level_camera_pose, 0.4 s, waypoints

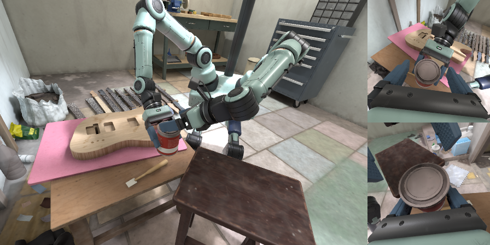R -11 391 474, 49 57 -66, -80 -1 -60, 78. L 4 299 464, -69 57 45, 55 0 84, 94. Camera 546, 6 55 83, 99 -11 0
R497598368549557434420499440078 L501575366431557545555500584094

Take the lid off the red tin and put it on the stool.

R497598368549557434420500440068 L499579368
